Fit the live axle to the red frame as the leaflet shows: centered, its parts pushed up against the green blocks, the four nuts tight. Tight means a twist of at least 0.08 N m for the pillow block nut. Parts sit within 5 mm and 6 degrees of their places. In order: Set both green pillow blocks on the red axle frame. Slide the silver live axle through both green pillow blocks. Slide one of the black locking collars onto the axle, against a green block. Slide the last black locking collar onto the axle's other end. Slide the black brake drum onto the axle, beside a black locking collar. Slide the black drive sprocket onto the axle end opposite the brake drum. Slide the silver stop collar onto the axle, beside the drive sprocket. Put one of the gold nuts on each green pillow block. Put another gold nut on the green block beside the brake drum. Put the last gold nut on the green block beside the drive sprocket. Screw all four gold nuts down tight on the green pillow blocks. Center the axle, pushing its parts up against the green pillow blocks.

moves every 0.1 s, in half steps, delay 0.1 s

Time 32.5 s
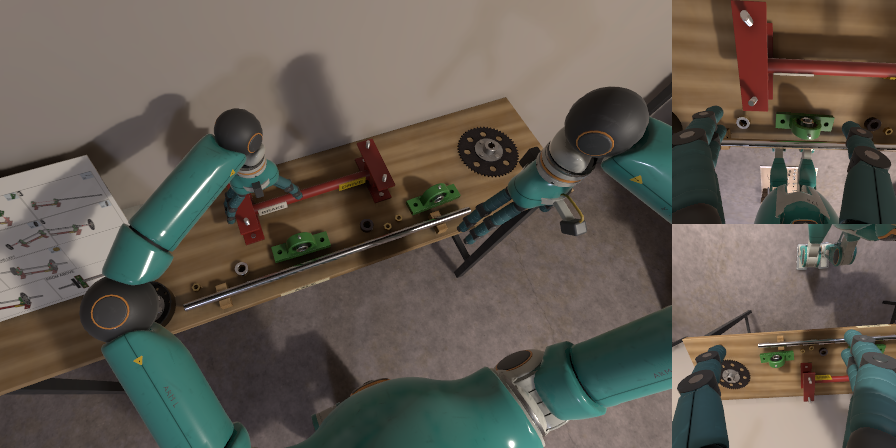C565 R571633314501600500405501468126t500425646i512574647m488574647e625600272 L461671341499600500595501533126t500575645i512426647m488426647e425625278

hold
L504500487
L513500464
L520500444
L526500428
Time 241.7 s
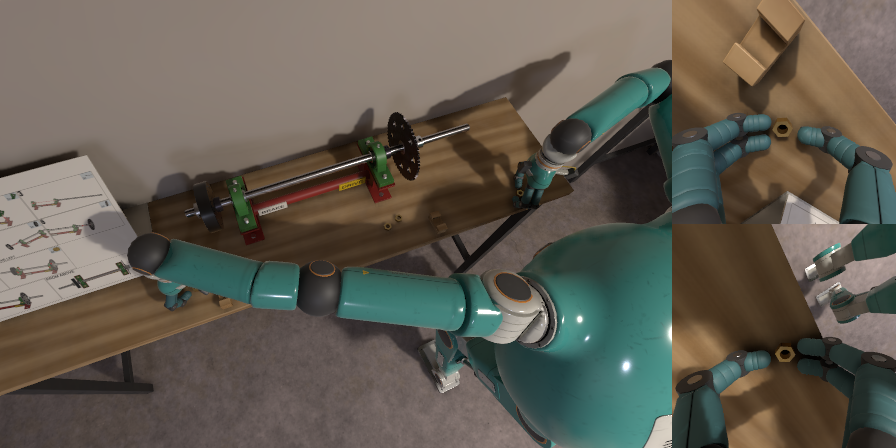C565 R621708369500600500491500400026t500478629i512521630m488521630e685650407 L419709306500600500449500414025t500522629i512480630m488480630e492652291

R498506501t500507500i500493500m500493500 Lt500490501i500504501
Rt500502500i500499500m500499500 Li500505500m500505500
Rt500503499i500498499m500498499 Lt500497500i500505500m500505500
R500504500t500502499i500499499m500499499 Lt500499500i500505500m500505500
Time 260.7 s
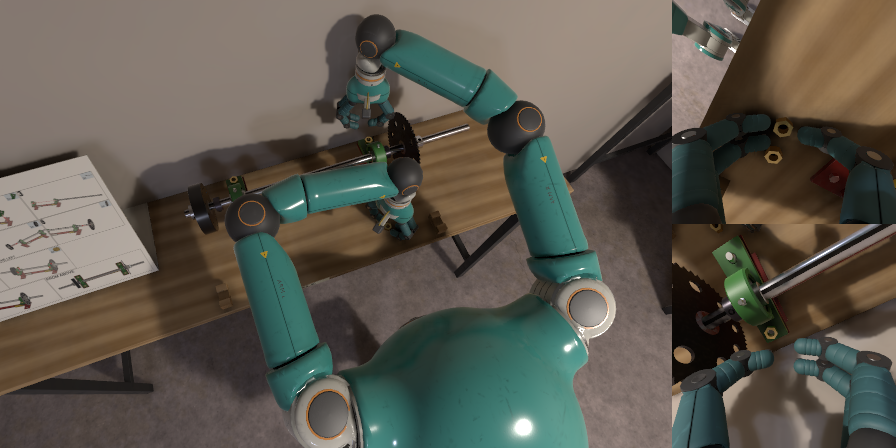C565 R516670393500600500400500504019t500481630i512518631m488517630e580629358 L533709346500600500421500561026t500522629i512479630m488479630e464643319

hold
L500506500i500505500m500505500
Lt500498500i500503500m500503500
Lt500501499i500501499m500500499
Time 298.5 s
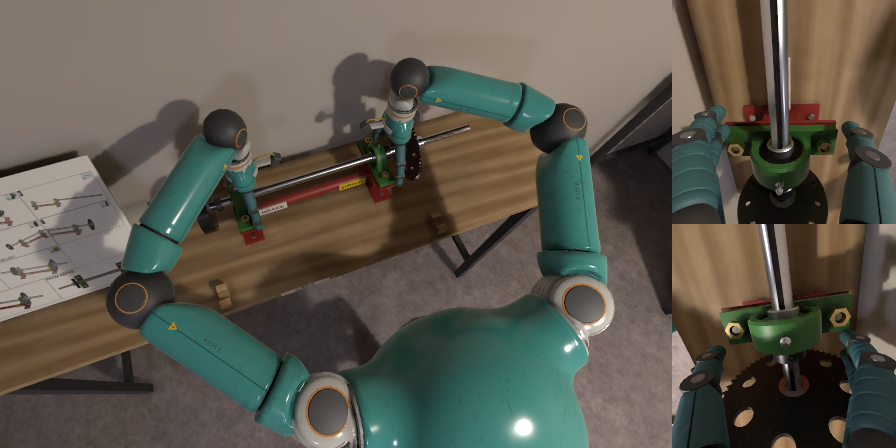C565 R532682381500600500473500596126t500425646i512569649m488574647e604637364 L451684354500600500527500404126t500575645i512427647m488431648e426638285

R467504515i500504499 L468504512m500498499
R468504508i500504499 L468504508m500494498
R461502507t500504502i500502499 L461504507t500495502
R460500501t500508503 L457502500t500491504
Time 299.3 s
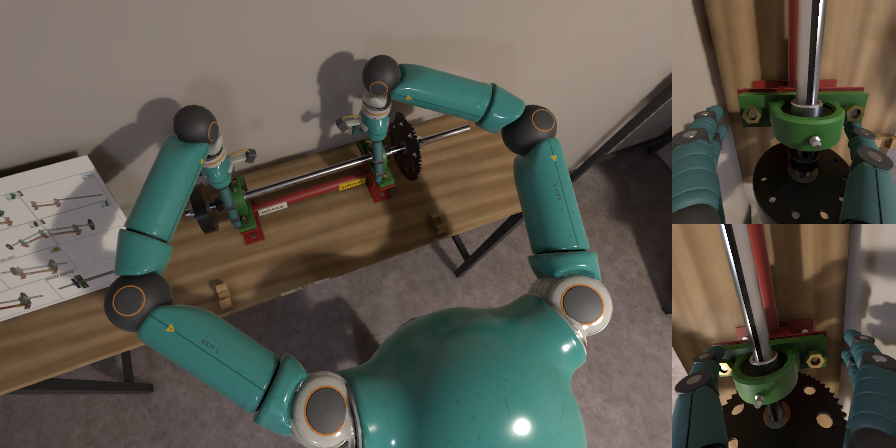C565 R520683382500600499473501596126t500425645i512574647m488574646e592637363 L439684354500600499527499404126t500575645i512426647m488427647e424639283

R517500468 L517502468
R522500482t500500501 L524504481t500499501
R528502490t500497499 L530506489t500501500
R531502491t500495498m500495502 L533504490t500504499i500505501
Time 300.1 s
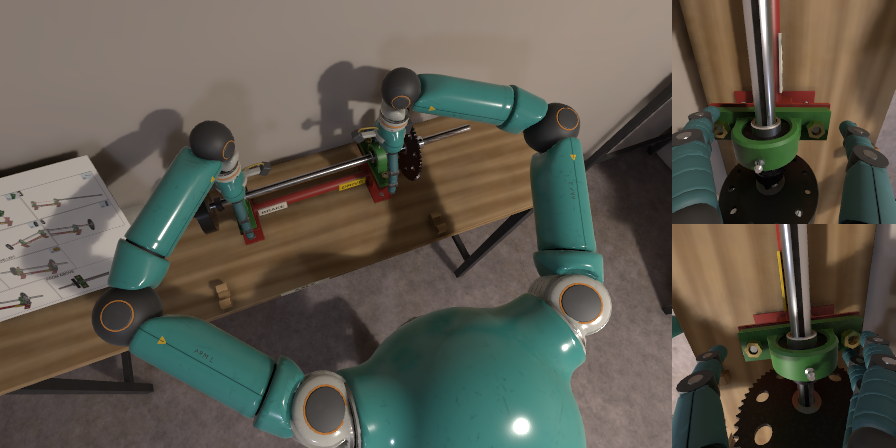C565 R529683376500600501472499596126t500426646i512586641m488574647e604637364 L448684348500600501529501404126t500573646i512424646m488415641e422639279

R507498535i500485505m500501499 L508498532i500500501m500515506
R491500539i500493502 L490498537i500498499m500510504
R476502533 L478500532
R470502520i500501500 L470502520
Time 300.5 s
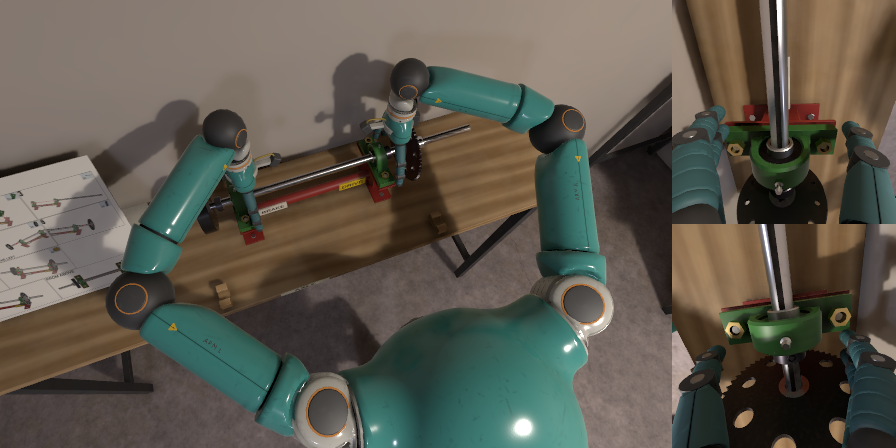C565 R532683383500600500473500596126t500425646i512568648m488573647e602638364 L451684354500600500527500404126t500575646i512427647m488431648e426638286

R467502510i500502500 L465504511m500497499
R468504508i500505499 L468504508i500499500m500494498
R461502507t500504501 L461504507
R461500502t500508503 L458502502t500492504m500496498
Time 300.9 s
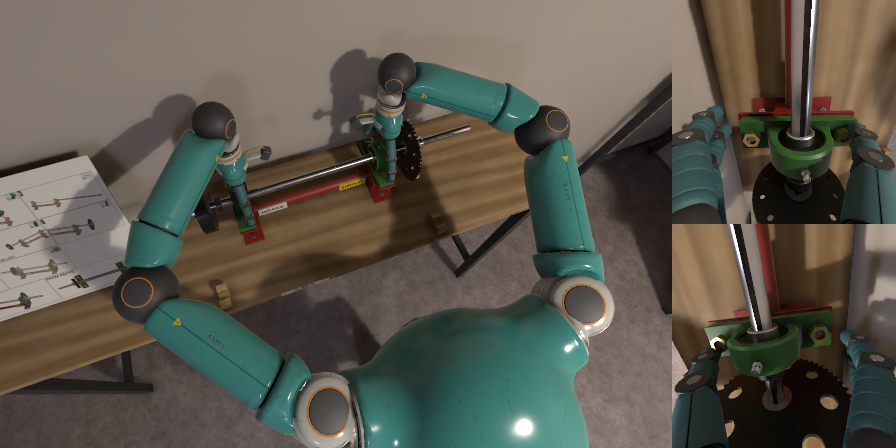C565 R526683384501600499472501596126t500416642i512572648m488574647e595639364 L446684356500600499528499404126t500584641i512426646m488429648e426639286

R465500493t500513506i500502499 L464504492t500486506
R481502481t500514506i500501499e494490497 L483502480t500484507
R500498466t500509504 L501498468t500489504
R512498462t500506502 L510500463t500492503
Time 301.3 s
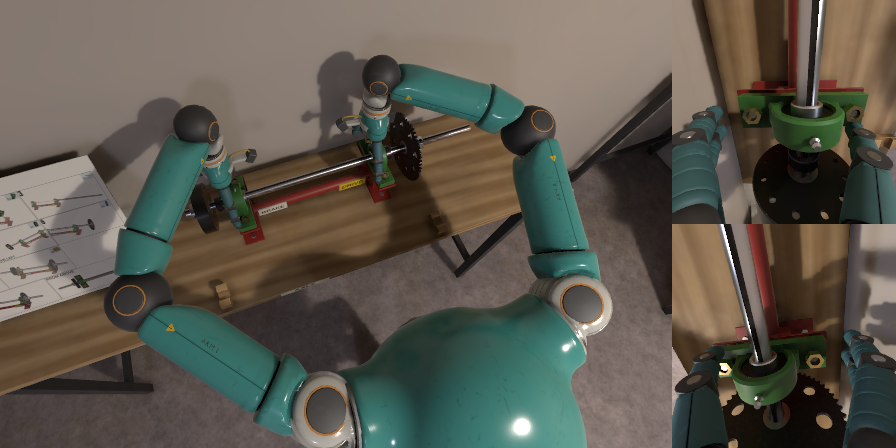C565 R520683381500600499473501596126t500427646i512574647m488574647e593637363 L440684353500600499527499404126t500574646i512426647m488427647e423639281

R516500471t500502501 L517504468
R522500482 L524504481t500499501
R529502487t500497499 L532504488t500500501
R531504491t500495498m500496502 L535504489t500503499i500505502
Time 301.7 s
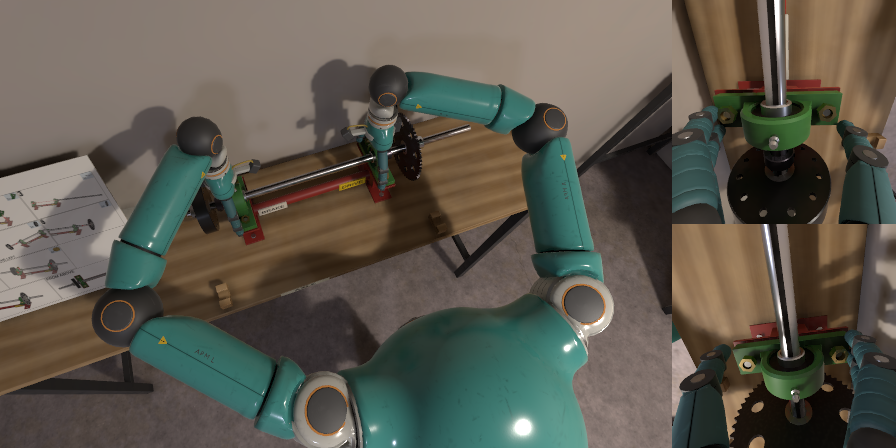C565 R523682376500600500473500596126t500430647i512574646m488578645e597637364 L443684348500600500527500404126t500569648i512422645m488425646e422639278

R534504491m500494503 L534504491t500505498m500502501
R536502499i500492504m500494503 L538502498t500505498i500507503m500506503
R540502511i500486506m500495502 L542500507i500507503m500510505
R527500522i500482508m500497501 L533500519t500502499i500506502m500515507
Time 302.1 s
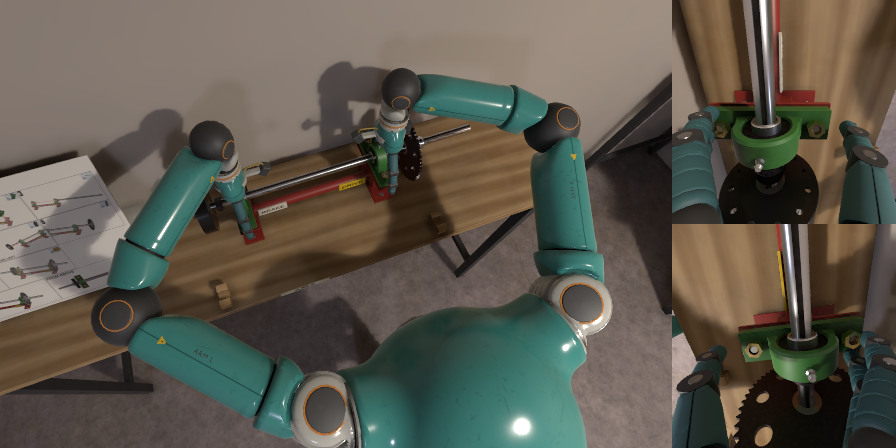C565 R530683376500600501472499596126t500426646i512585641m488573647e605637364 L449684348500600501528501404126t500574646i512425646m488415642e423639280

R507498535i500485506m500501499 L510498533i500501500m500515506
R497500533i500491504m500502499 L498500530i500498500m500511504
R496502518 L498502517i500497499
Ri500498501 Lm500503501
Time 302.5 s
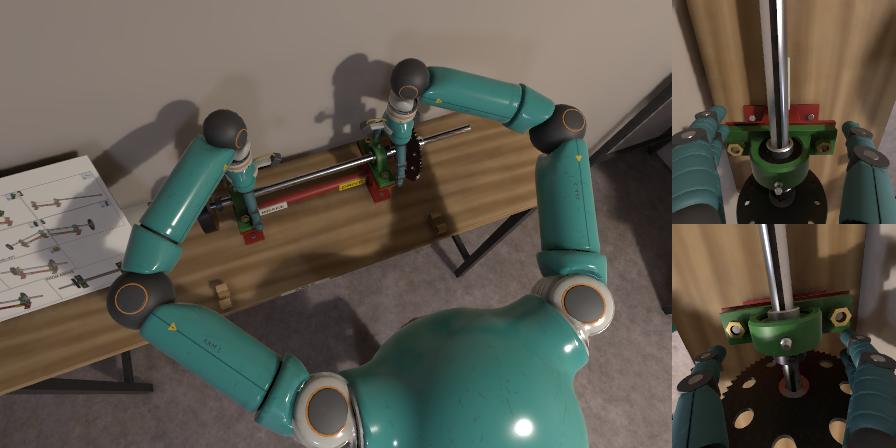C565 R533683381500600500473500596126t500425645i512568649m488573647e605638364 L452684353500600500527500404126t500575646i512428647m488430648e425639285

Ri500501500 L497500499m500501500
Ri500502499 Lm500498500
R491500505i500503499 L490500503m500497499
R480500513i500504498 L479500511m500496499
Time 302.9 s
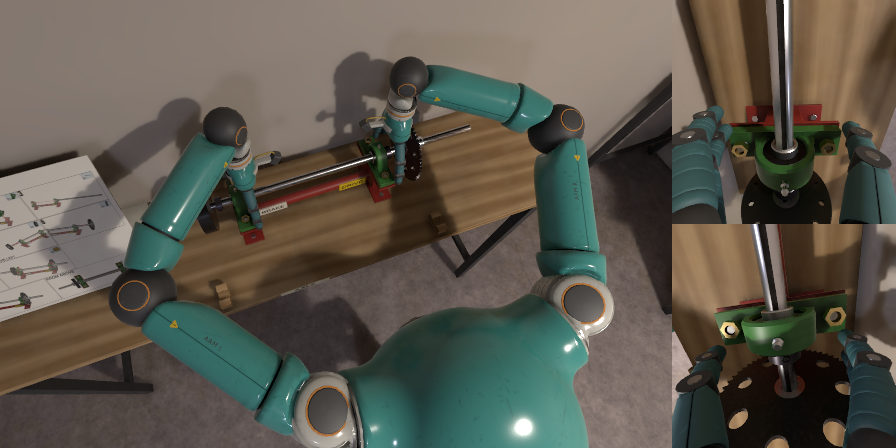C565 R532683382500600500473500596126t500425645i512568649m488573647e604638364 L452684354500600500527500404126t500575645i512426647m488432649e426639285

R470502516i500504498 L469502514m500497499
R468504512i500504498 L466504513m500497499
R468504508 L466504509
R461502507t500504502 L462504509t500494503m500498499
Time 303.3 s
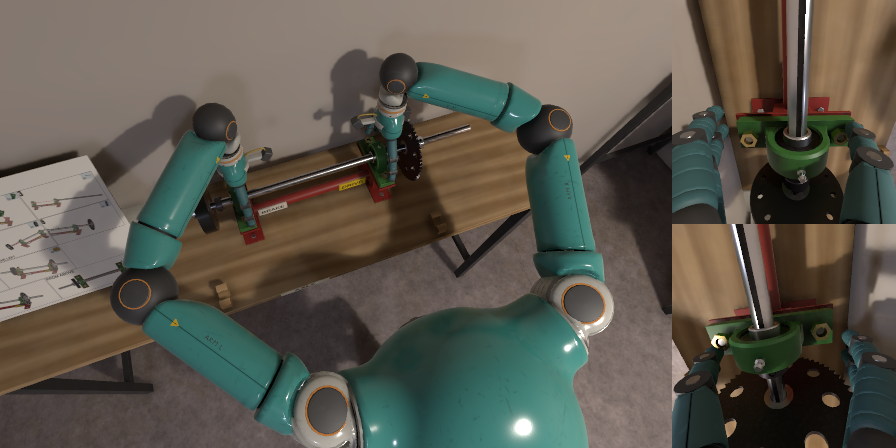C565 R528683384501600499472501596126t500421644i512572647m488573647e599638364 L447684356500600499527499404126t500580643i512426647m488428648e426640286

R462500504t500508504 L462504502t500490505m500499499
R468500494t500512506 L469504492t500486506
R485502481t500513506 L485502481t500486506
R502498465t500509504 L500498466t500490504e484492465
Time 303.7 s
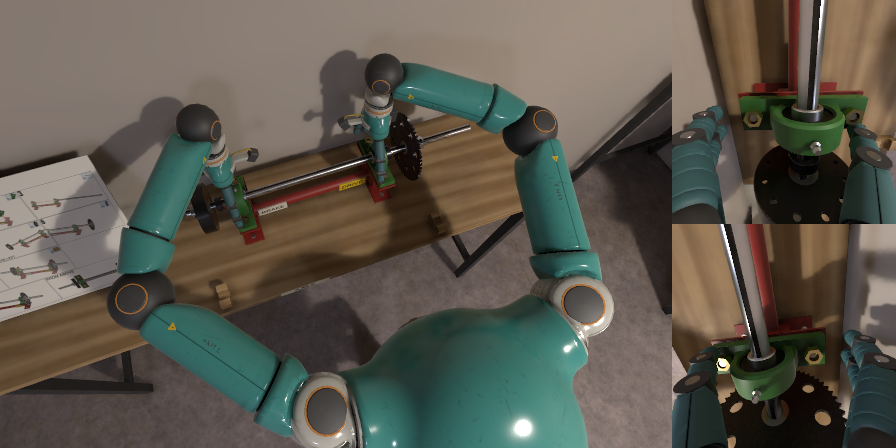C565 R520683383500600499473501596126t500424645i512574646m488573647e592638364 L439684354500600499527499404126t500577645i512426647m488426647e424640283

R512496462t500506502 L512500462t500493503e485492467
R516498471t500503501 L518502470e489496474
R522500482t500501500e527492500 L524502481t500499500e494494485
R529504487t500496498 L530504489t500501499e498496492
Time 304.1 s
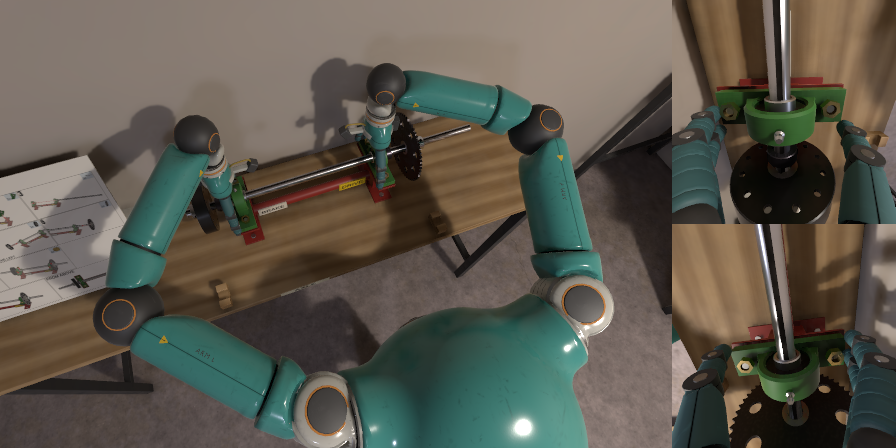C565 R522682377500600500473500596126t500431648i512574646m488576646e595637364 L441684348500600500527500404126t500570648i512423646m488426647e422639278

R533504490t500494498m500495502 L536502490t500503499i500506503e501500502
R534504491i500498501m500493503 L536504490t500505498i500508503
R536502499t500497499i500492504 L539502498t500505498i500509504m500505502
R539502509i500486506m500495502 L540500508i500510504m500511505
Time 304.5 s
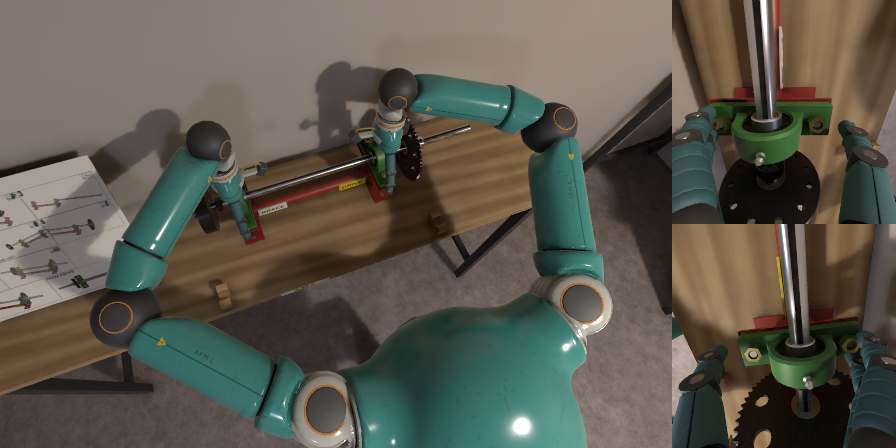C565 R527683375499600501472499596126t500426646i512585641m488576646e602637364 L446684347499600501529501404126t500572647i512421644m488418643e422638277

R527500522i500482508m500497501 L532500522i500508503m500516507
R509498534i500484507m500501500 L510498533i500501500m500517508
R491498539 L492498536i500497499m500511505
R478502532 L477502530m500507503
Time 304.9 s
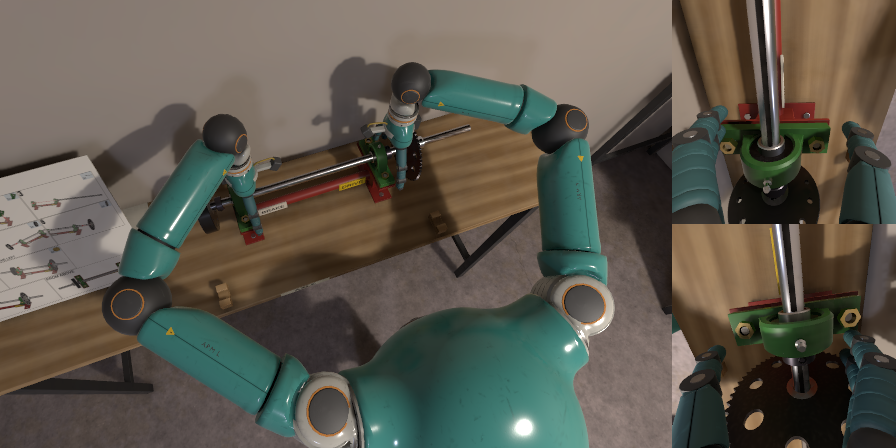C565 R533682380500600500473500596126t500425646i512570648m488573647e604638364 L452684352500600500527500404126t500575645i512430648m488429648e425639285

R468504521i500499501 L468504521i500497499m500503501
R466504513i500501500 L466504513m500501500
R466502509i500505498 L466504509m500495498
R463500506i500506498 L461504507t500495503m500493498
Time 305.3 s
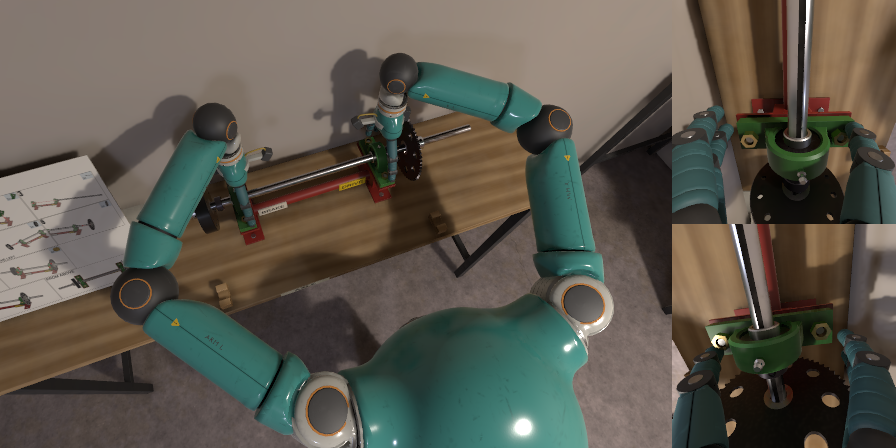C565 R528683384501600499473501596126t500421644i512568649m488574647e599638364 L447684356501600499527499404126t500580643i512426647m488433649e426639286

R461500502t500508504i500505498 L461504502t500490505m500494498
R468502494t500513506 L467504493t500486507
R483504480t500513506i500501499 L484502479t500486506m500499499
R500498466t500509503 L500498466t500489504
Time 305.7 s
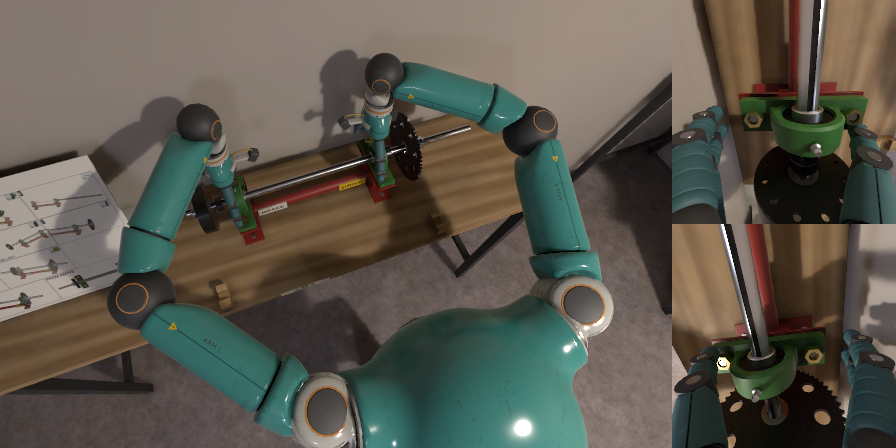C565 R520683383500600499472501596126t500422644i512573647m488574647e592638364 L440684355500600499527499404126t500579644i512426647m488427647e425640284

R512498462 L510500463
R518498470 L517502468
R522500482t500500499 L524502481t500499500e494494485
R528504488t500497499 L530504489t500501500e498494492
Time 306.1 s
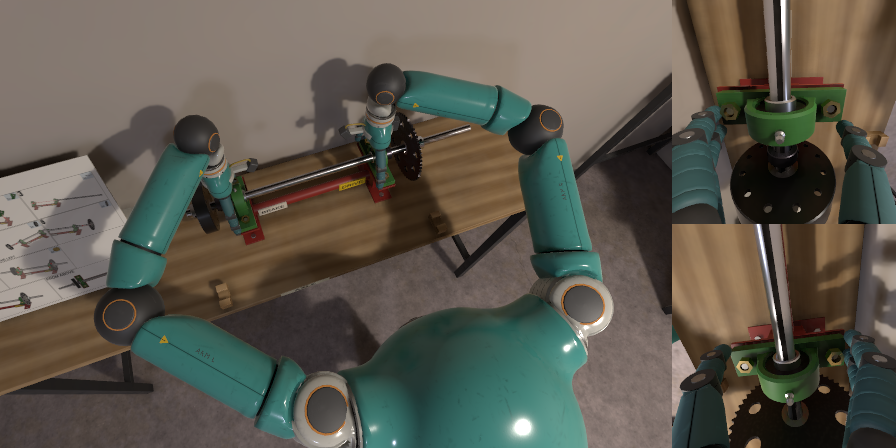C565 R522682377500600500473500596126t500431647i512574647m488576646e595638364 L441684348500600500527500404126t500569648i512423646m488426647e422639278

R533504490t500495498m500495501 L536504490t500504499i500506503e502492499
R534504491t500495499m500494502 L534504491t500506498i500507503e502500504
R537504497i500492503m500494502 L539502498t500505498i500509504e505500509
R539502509i500486506 L540500508i500509504m500511505
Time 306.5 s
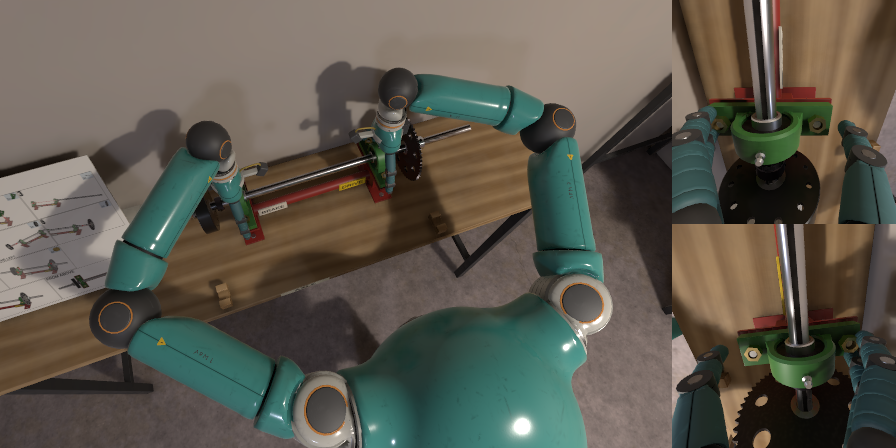C565 R527683375499600501472499596126t500427646i512585642m488575646e602638364 L446684347499600501529501404126t500572647i512421645m488417643e422638277

R527500522i500482508e517494498 L531500520i500508503m500516507
R507496535i500485506m500501500e497496499 L509498534i500501500m500517507
R490498537i500490504e482500500 L490498537i500497499m500511504
R478502532 L478502532
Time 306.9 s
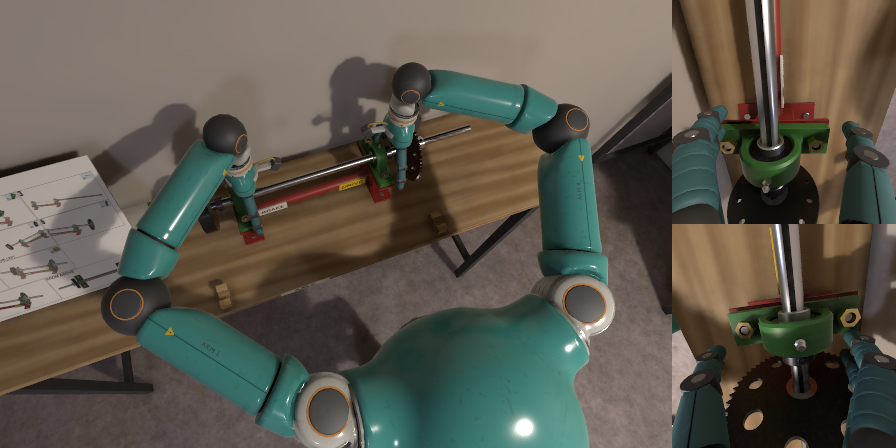C565 R533682379500600500473500596126t500425646i512571647m488572647e606637364 L452684351500600500527500404126t500575646i512430648m488427647e425638283

R469502523i500498501 L470504520i500497499
R466504513i500500501 L465504511m500499500
R465504507i500506498 L465504507m500495499
R461502507i500506497 L461504507t500495502m500494498
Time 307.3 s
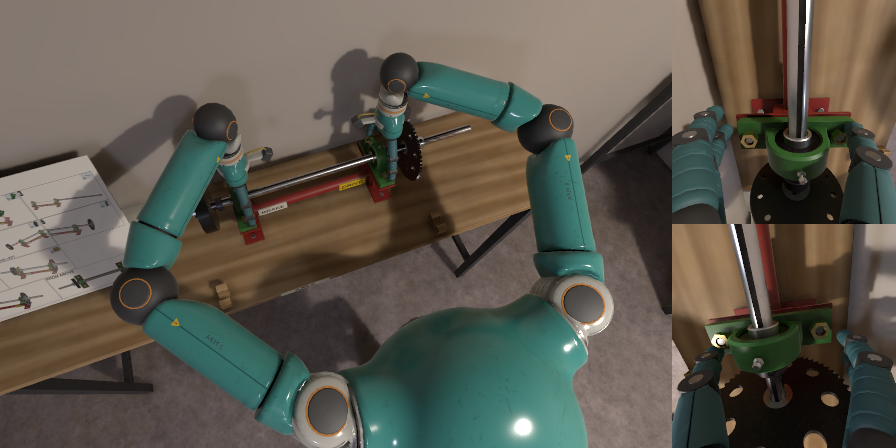C565 R528683384501600499473501596126t500421644i512567649m488574647e599638364 L447684356501600499527499404126t500579644i512426647m488433649e426639286

R461500502t500508503i500505497 L459502503t500491504m500495498
R467500493t500513506 L465502493t500487506
R483502480t500513506 L483502480t500486506
R500498466t500507503i500501500 L500498466t500490504
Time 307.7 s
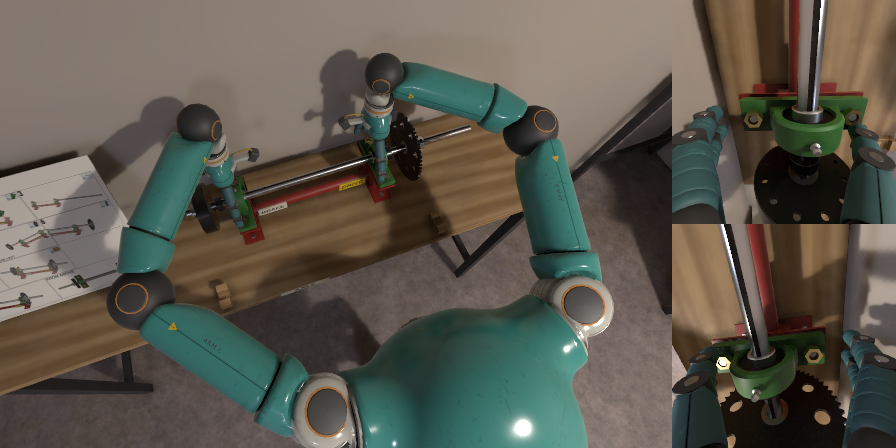C565 R520683383500600499473501596126t500424645i512573646m488574647e592638363 L439684355500600499527499404126t500577645i512426647m488427647e424639283

R512498462t500504501 L509500461
R516500469t500501500 L516502469
R521502480 L524504481t500499501
R529504487t500497499 L530504489t500501500i500503501
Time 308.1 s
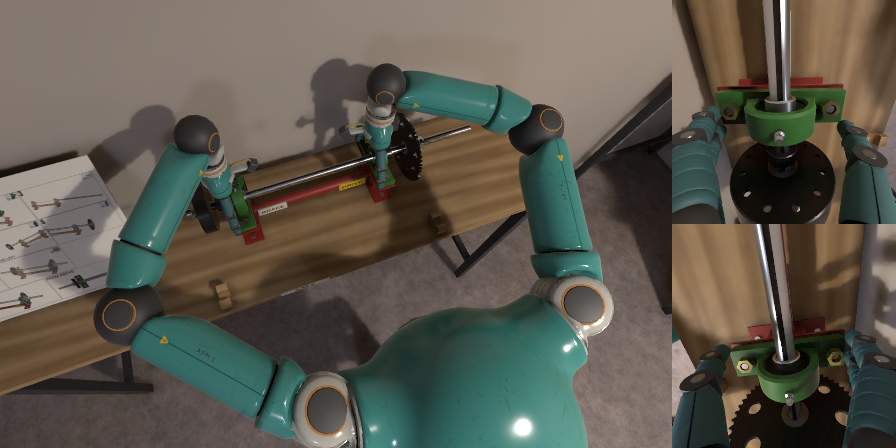C565 R522683376500600500473500596126t500429647i512574646m488578645e597637364 L442684348500600500527500404126t500569648i512422645m488426646e421639278

R533504490t500496498m500494502 L535504489t500504498i500506502
R535504493t500496499m500493503 L534504491t500505498i500507503
R538502500i500492504m500493503 L537502497i500509504m500506503
R539502509t500499500i500487506m500494503 L540500508t500503499i500509504m500511505
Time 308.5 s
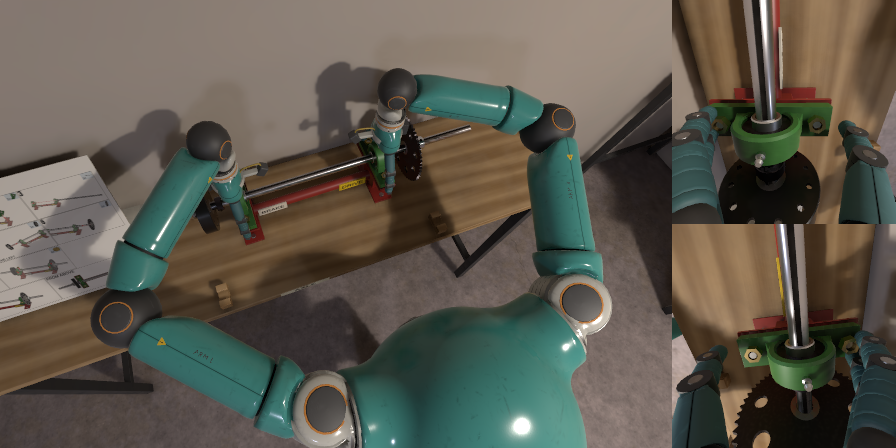C565 R527683375499600501472499596126t500426646i512584642m488577645e602637364 L446684347499600501528501404126t500572647i512421644m488418643e421639278

R529500521i500483508 L531500520i500508503m500516507
R509498534i500484507m500501500 L510498533i500501500m500517507e518494531
R497498533i500489504m500502499 L498498530i500497499m500511504
R496500518 L498502517
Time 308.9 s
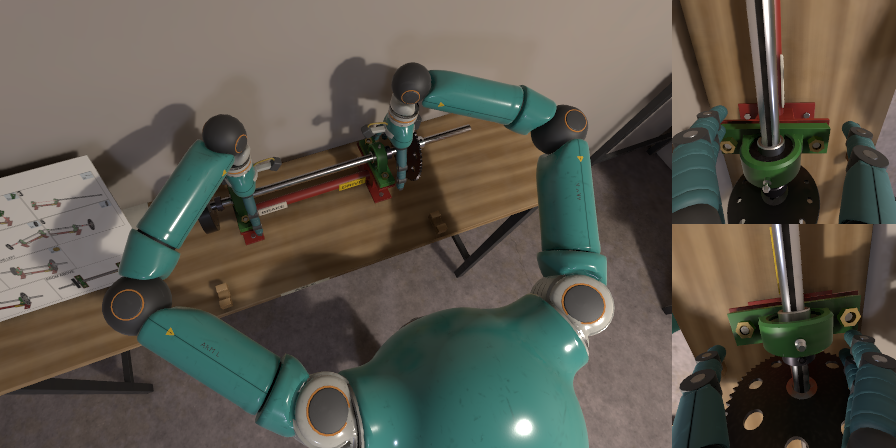C565 R533682379500600500473500596126t500425646i512572648m488572648e606638364 L452684351500600500527500404126t500575646i512430648m488427647e424638283

Ri500498500 Lm500503501
Ri500501500 L497502499m500501501
Ri500503499 Lm500499500
Ri500504499 Lm500499500
R496502502i500504498 L496502502m500498499
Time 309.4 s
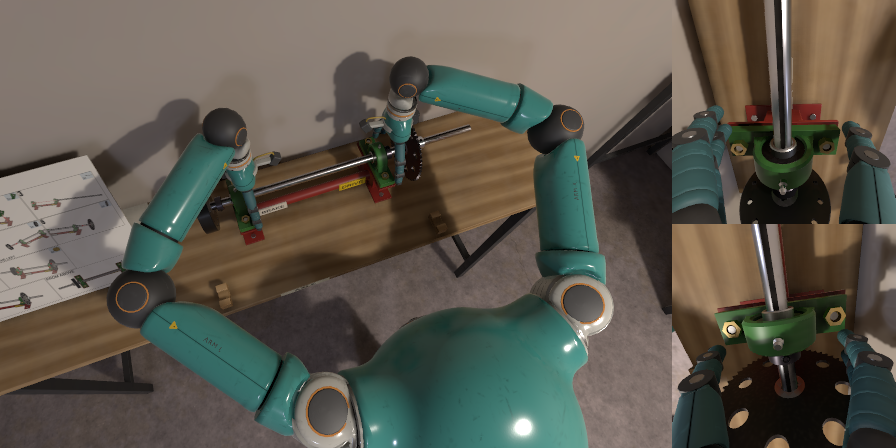C565 R532682382500600500473500596126t500425646i512568649m488573647e604638364 L452684353500600500527500404126t500575646i512426647m488431649e425638285

R487502509i500504498 L485502510m500497499
R475504517i500504498 L473504518m500496499
R468504517 L468504517m500497499
R468504512 L468504512t500498501
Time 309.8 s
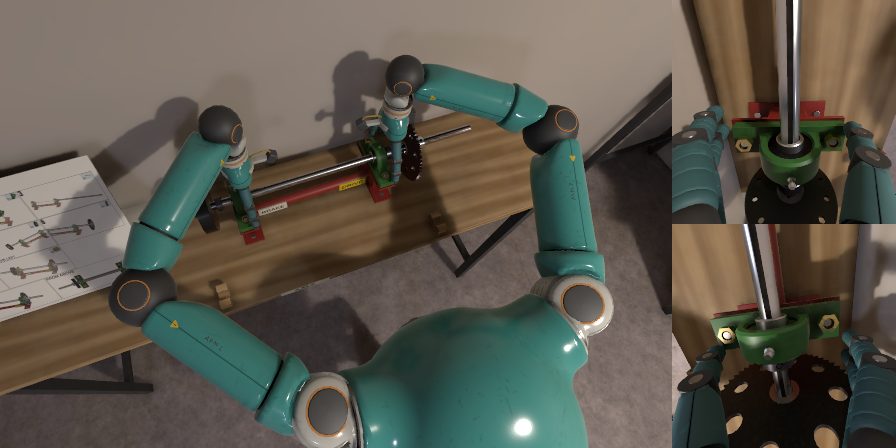C565 R530683383500600500473500596126t500424645i512572647m488573647e601638364 L449684355500600500527500404126t500577645i512426647m488428648e426639286

R466502509 L466504509t500496502
R461502507t500506503 L458504506t500492503
R462502497t500511505 L462506497t500488505
R472506485t500514506 L473504487t500485507
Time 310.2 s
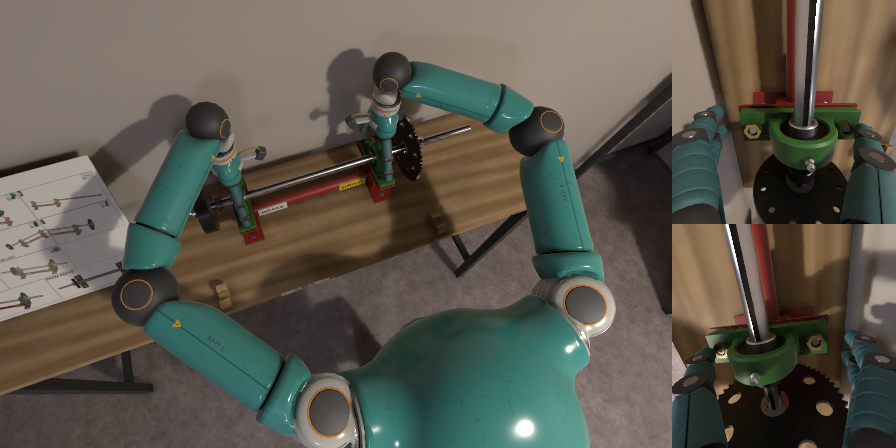C565 R524682384500600499472501596126t500415641i512574646m488573647e594639364 L443684356500600499528499404126t500585641i512426647m488427647e426639286

R492502472t500512505e504490498 L493498474t500487505
R506498463t500508503 L508500464t500490504
R516498467 L515502465
R521500475t500501500 L521504475
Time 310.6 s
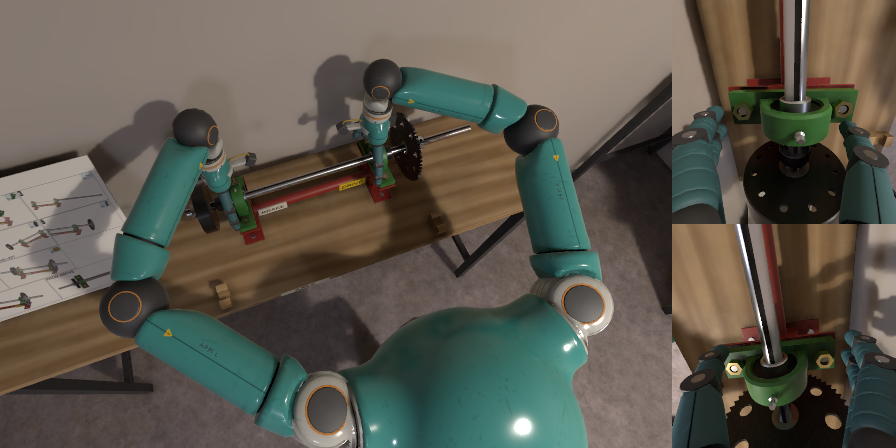C565 R521683378500600500473500596126t500430648i512574646m488574647e595637364 L440684350500600499527499404126t500569647i512426647m488426647e422639279

R526504484t500499499 L528504485t500501500i500501500
R530506489t500497499 L536506490i500505502
R532506492t500495498i500499501m500494502 L536506490t500504498
R536504495i500494503m500493503 L537506492t500505498i500508503
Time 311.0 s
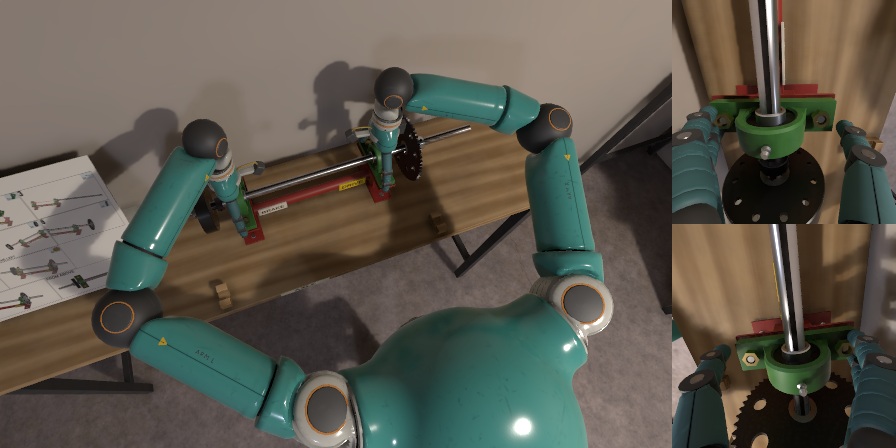C565 R525683376499600501473499596126t500430647i512579644m488579645e600637364 L445684348499600501528501404126t500569648i512421644m488423646e421639278

R539504505t500497499i500489505m500493503 L540504504t500505498i500509503m500508503
R535502515i500484507 L540500515i500509504m500514506
R518500529t500499500i500482508m500499501 L521498527i500504501m500518507
R500498538i500487505m500502499 L501496536i500499500m500514505e519494533
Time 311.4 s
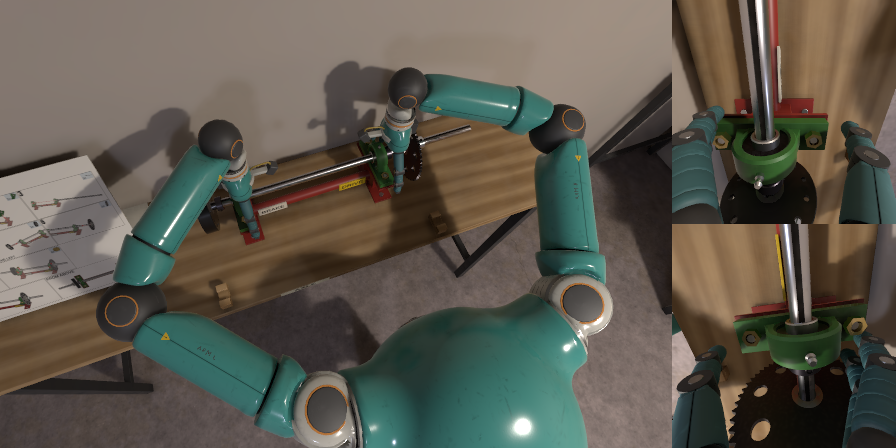C565 R532683377499600500473499596126t500425646i512579644m488572647e606638364 L451684349500600500528501404126t500575646i512428647m488420644e423639281

R483500536i500491503 L485500535i500497499m500509503
R472502528 L474502527
R465504516i500499501 L468504517m500502501
R466502509i500504499 L467504510m500496499
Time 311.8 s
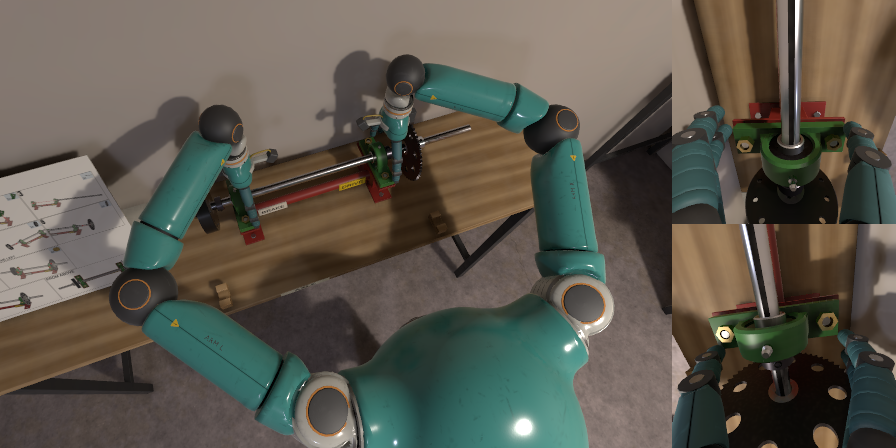C565 R530683384500600499473500596126t500424645i512567649m488573647e601638364 L449684355500600500527500404126t500577645i512427647m488433648e426639286

R465502507i500507498 L465504507m500493498
R461502507t500506503 L458504506t500493503
R462502497t500511505i500504498 L461504498t500488506
R473504487t500514506 L473502487t500485507
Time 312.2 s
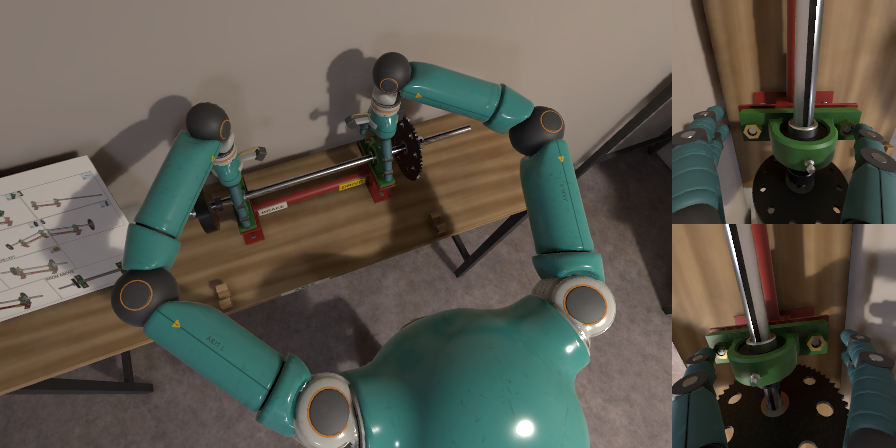C565 R524682384500600499472501596126t500415641i512572648m488574647e594639364 L443684356500600499528499404126t500585640i512427647m488428647e426639285

R493502474t500512505 L494498471t500487506
R506498463t500508502 L507500462t500489504
R514500466i500501500 L515502468
R518500475t500502500 L521502475t500497501
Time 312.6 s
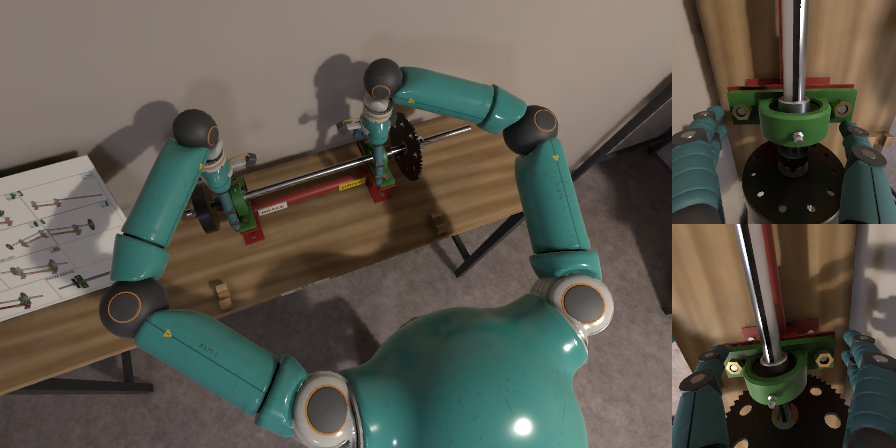C565 R521683378500600500473500596126t500430647i512573647m488574646e594638364 L440684350500600499527499404126t500569648i512426647m488427647e422639279

R527504483t500499500e530492500 L530504484t500501500
R533506490t500496499m500496502 L536506490t500502499
R534506491t500495499m500494503 L537506492t500505498i500506503
R536504495t500495499i500494503 L536506495t500505498i500508503
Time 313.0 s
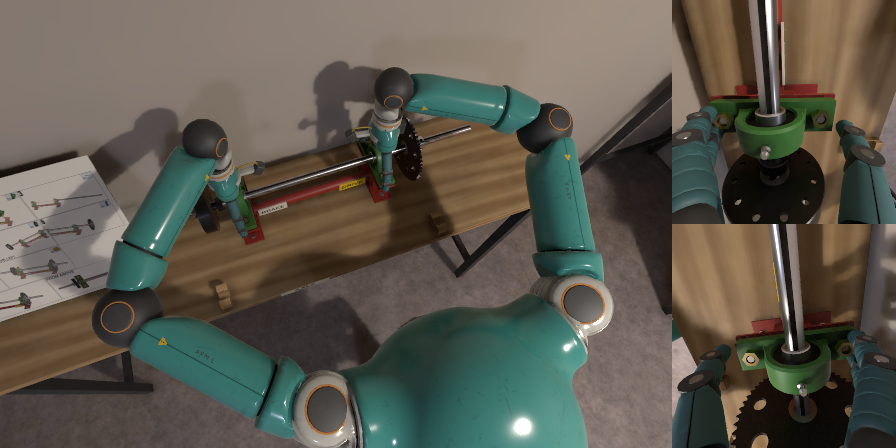C565 R526683376499600501473499596126t500430647i512579645m488578645e600637364 L445684347499600500528501404126t500569648i512421644m488423645e421639278

R537504506t500497499i500488505m500494503 L539504502t500505498i500509503m500508503e508496516
R533502516i500483507m500494502 L539502514m500513506e514496527
R517500527i500482507m500499500 L523498526i500504501m500517507e518498534
R501498536i500487504m500501499 L501496536i500499500m500513506e518496531
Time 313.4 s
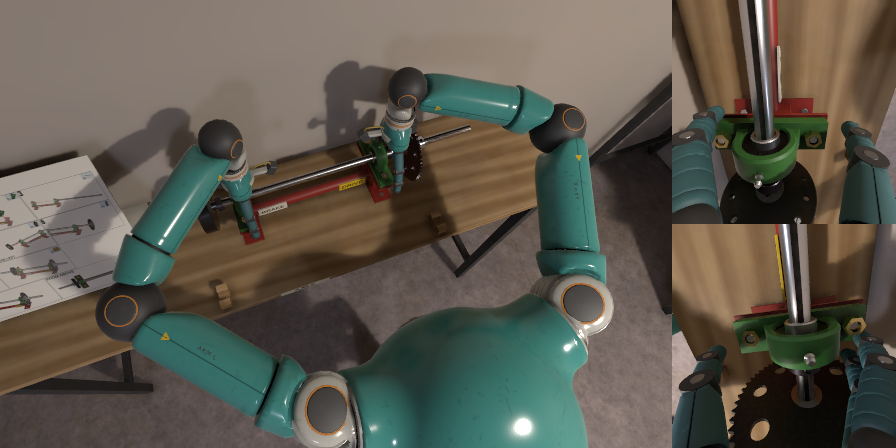C565 R532683377499600500473499596126t500426646i512578645m488572648e606637364 L451684349499600500528501404126t500575646i512428647m488420644e423639281

R485500535m500503499 L485500535i500497500m500510504e515498524
R473502530 L474502527i500497499m500505502e508504516
R464502517i500499501 L468504517m500503501
R464504510i500503500 L465504511t500498501m500496499
